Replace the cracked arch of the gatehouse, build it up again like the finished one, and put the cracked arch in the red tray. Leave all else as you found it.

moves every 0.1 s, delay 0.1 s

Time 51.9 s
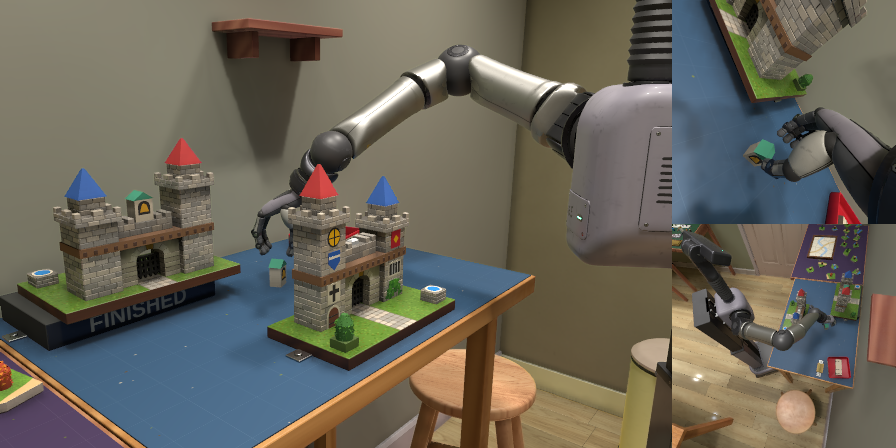C513 R473568494500600500404500528036t513515604i517564605m503564605r489565603e555491519

R501519498
R500523499500499500500t500504500i500496500m500496500r500495500
R500523499t500511500i500489500m500489500r500489500
R500519499t500504500i500498500m500499500r500494500
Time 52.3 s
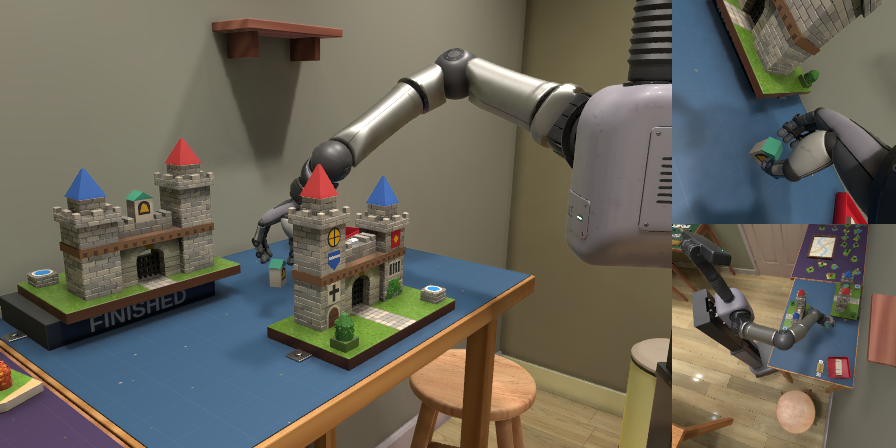C513 R473574494500600500404500528033t513517604i517562605m503562605r489562603e553493519

R501513499i500498500m500498500r500497500
Rt500503500i500496500m500495500r500497500
Rt500503500m500495500
Rt500504500m500495500
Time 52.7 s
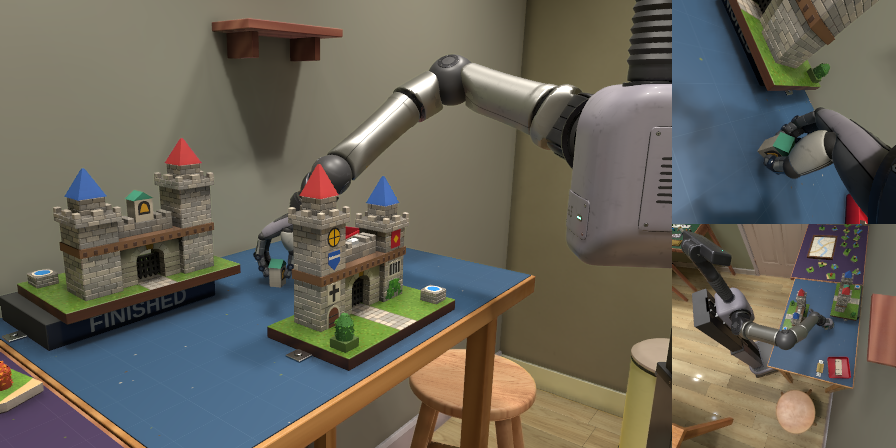C513 R473579494500600500404500528021t513522604i517556606m503556605r489556603e552495518

Rt500501500m500499500r500495499
Rt500506499i500497499m500499499
R501498499
R500493499t500507498i500496499m500497499r500497500
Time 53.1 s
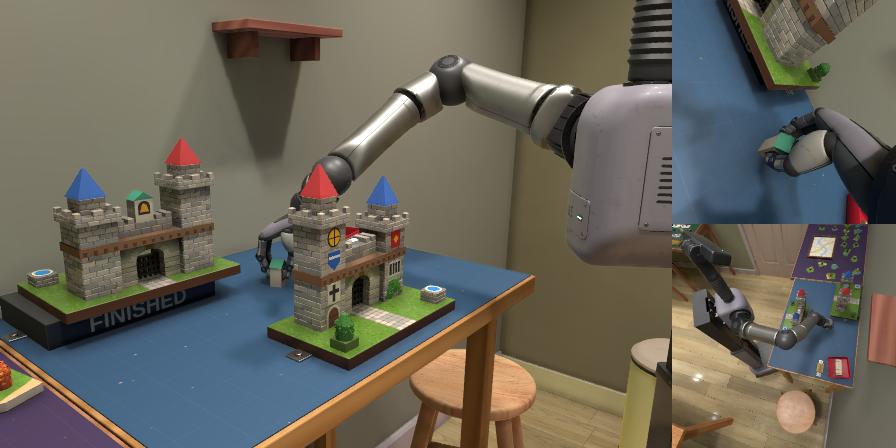C513 R473579494500600500404500528018t513523605i517554605m503555605r489551602e552495519

R501484498
R504470495501502500500e509488503
R508457490501503500500
R515448482500505500500
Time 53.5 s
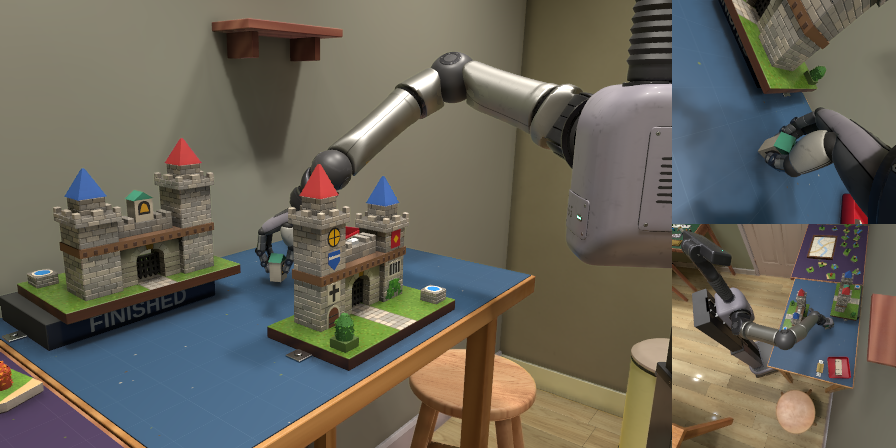C513 R473573493500600500404500529018t513524604i517554605m503554605r489548602e554492519

R522445474500508500500
R530449466500511499500
R535454460500512499500
R538461456500514499500
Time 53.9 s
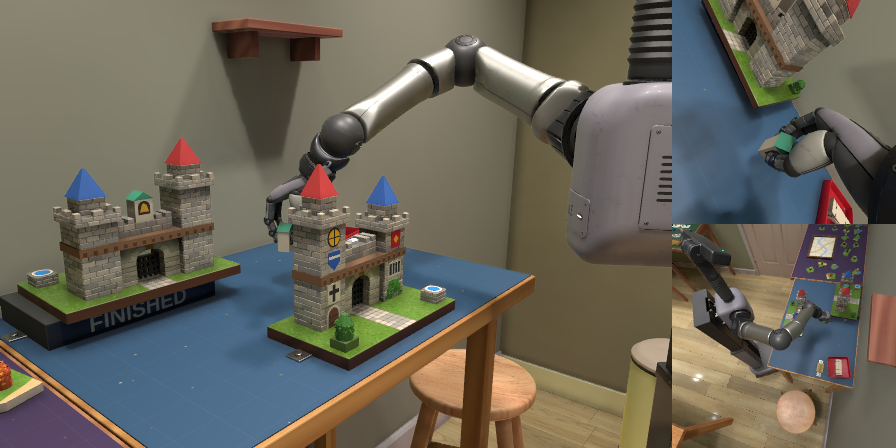C513 R480557485500600500407500537018t513524604i517554605m503554605r489548602e559483518

R541466453500515500500
R542471451501515500500
R543475451501515500500
R541482453501515500500
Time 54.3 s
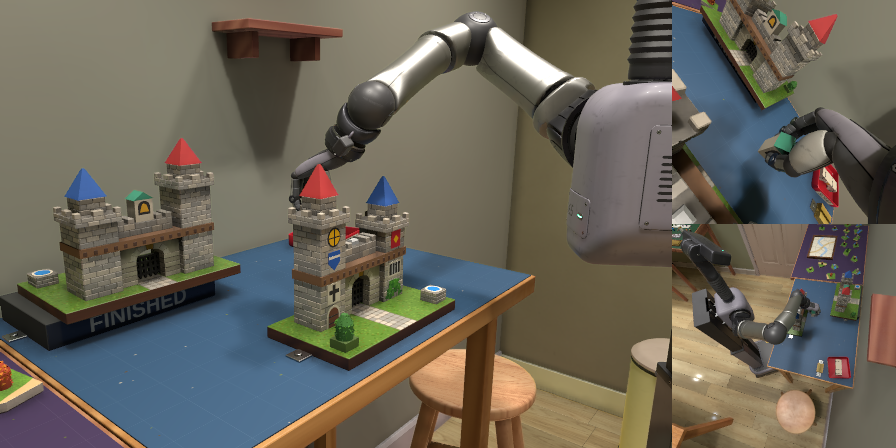C513 R492546471500600500414500551018t513524604i517554605m503554605r489548602e559473511

R538490457500514500500
R529500468500510500500
R518507479500507499500
R509508489
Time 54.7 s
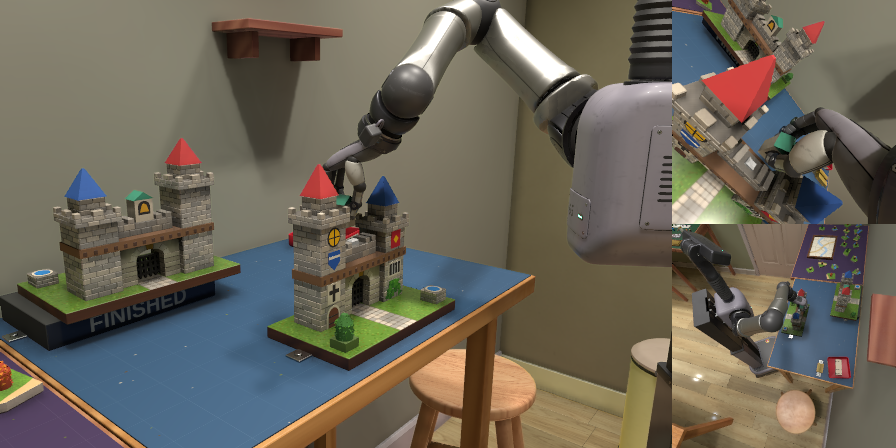C513 R503543458499600500422499563018t513524604i517554605m503554605r489548602e556468503

hold
hold
R501501499
hold
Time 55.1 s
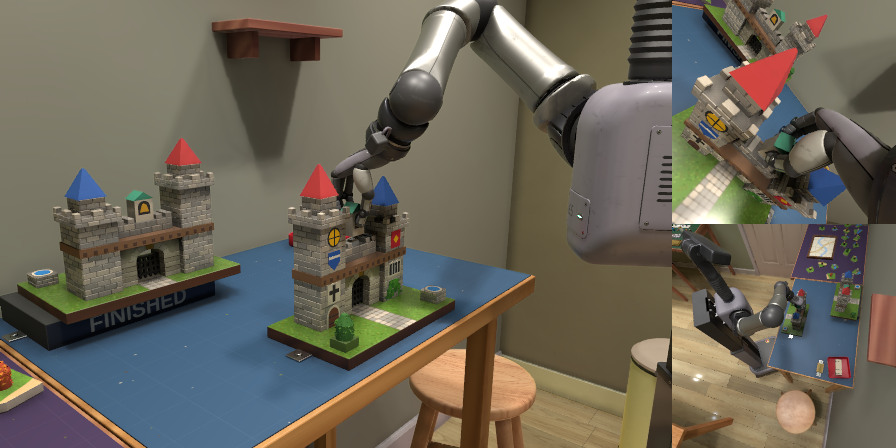C513 R505545456500600500424500565018t513524604i517554605m503554605r489548602e555468501

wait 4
R500500499
hold
hold
R500502499500499501500
R500504499500499502500
R500506499500499502500
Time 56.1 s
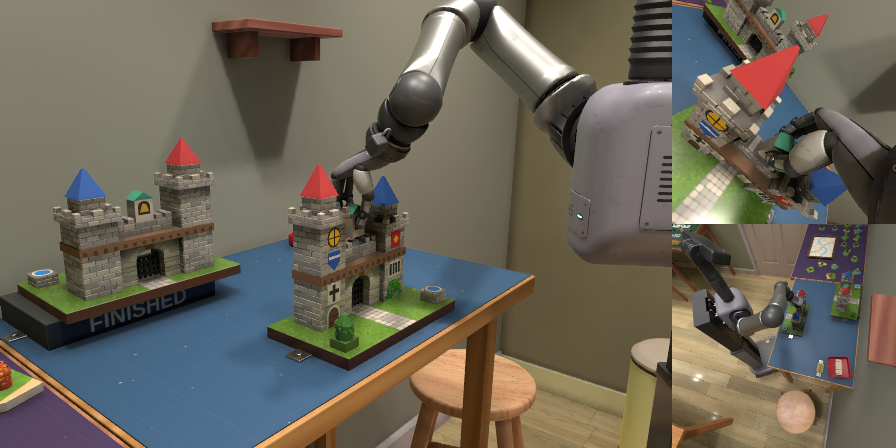C513 R505546457500600500423500564018t513524604i517554605m503554605r489548602e554468501

R501507499
R501507499
R500507499e496505500
R500505499e496505501
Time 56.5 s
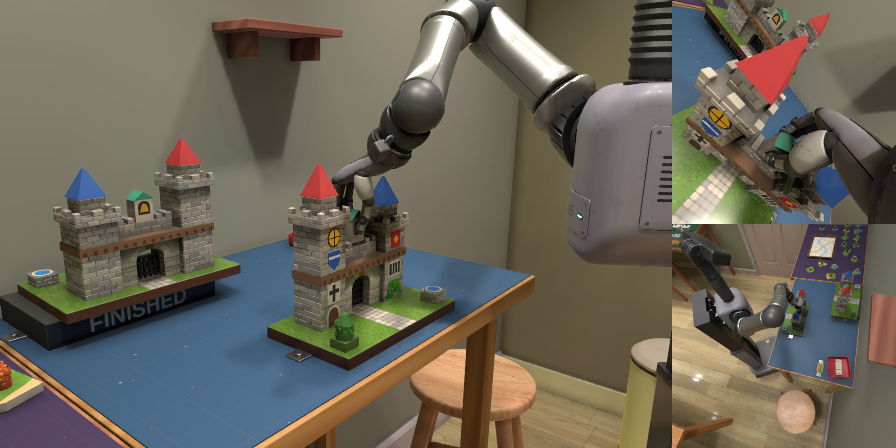C513 R505548456498600500423499564018t513524604i517554605m503554605r489548602e553469501

hold
hold
hold
Rt501504499i500497499m500498499
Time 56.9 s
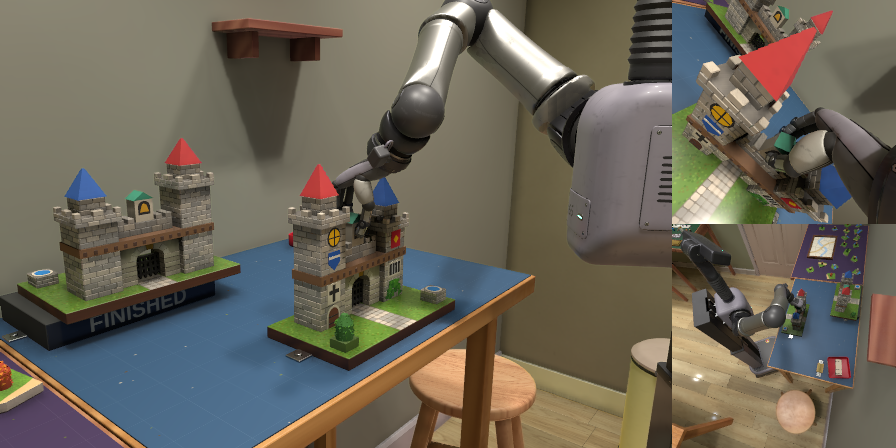C513 R505549456498600500423499564018t513524604i517554605m503554605r489548602e553470501

R501500499499500501500t500501500i500499500m500499500
R501499499t500499500i500501500m500501500r500501500
R500497499
R500491499t500498500i500502500m500502500r500503500
R500481499t500497500i500503500m500503500r500504500
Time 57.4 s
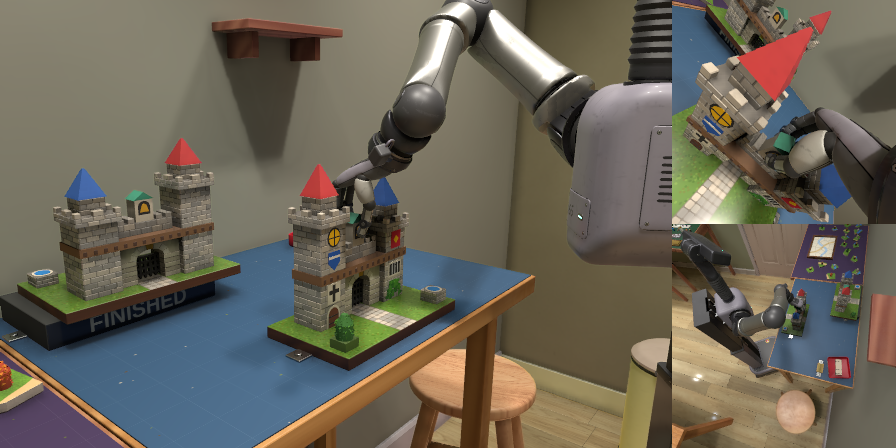C513 R505549456498600499423499564021t513522604i517555606m503555605r489550602e553470502

R500465499t500492500i500509500m500509500r500508500
R501449499t500485500i500516500m500515500r500519500
R501436499t500481500i500520500m500520500r500525500
R501429498
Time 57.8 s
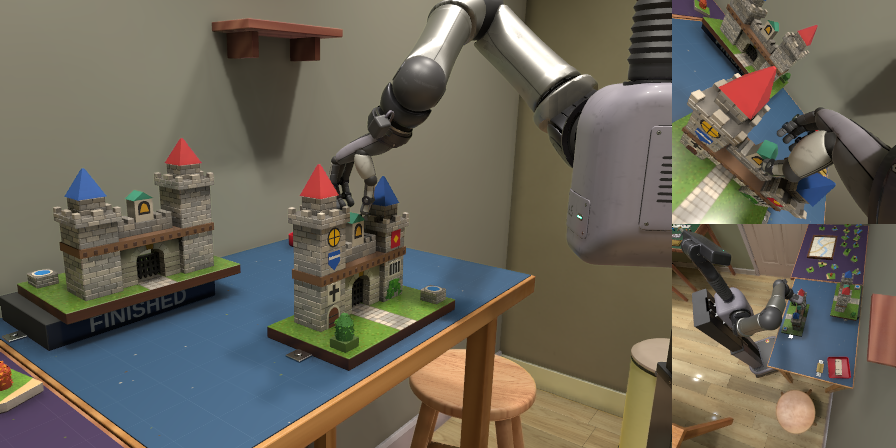C513 R505538457497600499423499564043t512512604i517567606m503567606r489563602e557467503

R501428498r500511500
R501431498
R501444499
R501459499
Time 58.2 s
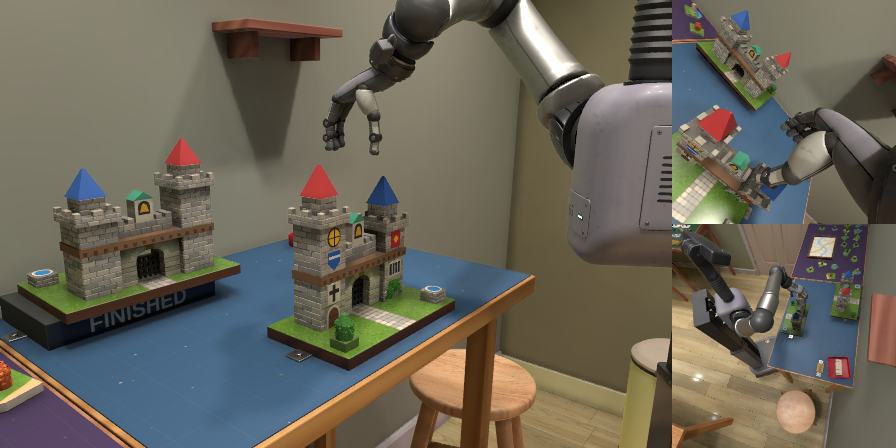C513 R505513456497600499423499564066t512500604i517578606m503578605r489578602e567461504

R501476499
hold
hold
hold
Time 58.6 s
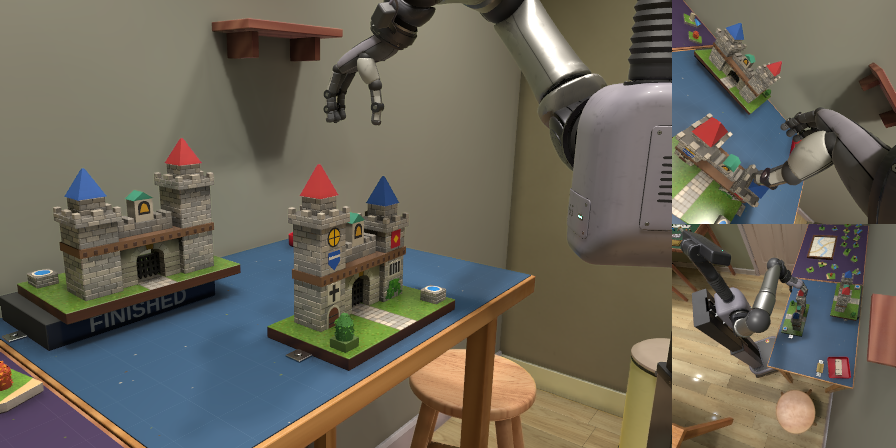C513 R505508456498600499423499564066t512500604i517578606m503578605r489579602e569460504

hold
hold
hold
hold
